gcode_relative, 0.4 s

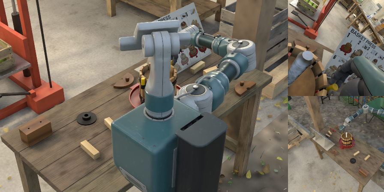R 548 -616 220, 6 -6 -100, 95 -31 8, 8, tips 15 33 124, 24 56 125, 6 58 125, -10 42 57, -22 41 52. Base. Camera -553 643 1258, 57 -56 -59, -70 -71 0

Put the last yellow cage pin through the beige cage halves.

G91 G1 X-1.5 Y-0.2 Z0.0 A0.0 B0.0 C0.0 S0.0
M100 (little) 0.2 -1.1 1.1
